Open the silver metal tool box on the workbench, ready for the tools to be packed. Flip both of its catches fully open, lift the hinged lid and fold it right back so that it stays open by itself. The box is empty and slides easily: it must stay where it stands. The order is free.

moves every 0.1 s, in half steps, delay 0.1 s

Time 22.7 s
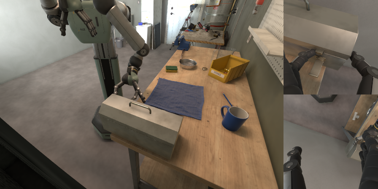C538 R424537417500600500600500498126t500425645i523574647m500574647r477574647e365463469 L478605376476544414403494524072t500550645i523403634m500460646r477403634e457508436

Li500506505r500506505
Li500507505r500507505
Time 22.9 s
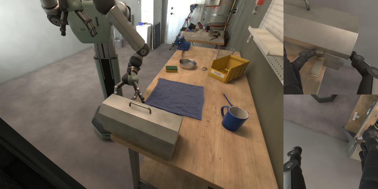C538 R424537417500600500600500498126t500425645i523574647m500574647r477574647e365463469 L478605376476544414403494524071t500549645i523405636m500460646r477405636e457508436

hold
hold
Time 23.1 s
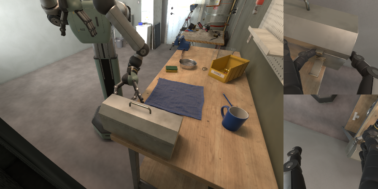C538 R424537417500600500600500498126t500425645i523574647m500574647r477574647e365463469 L478605376476544414403494524071t500549645i523410639m500460646r477410639e456508436

L497490503499500498500i500504502r500504502
L497482503496500498500i500505503r500505503
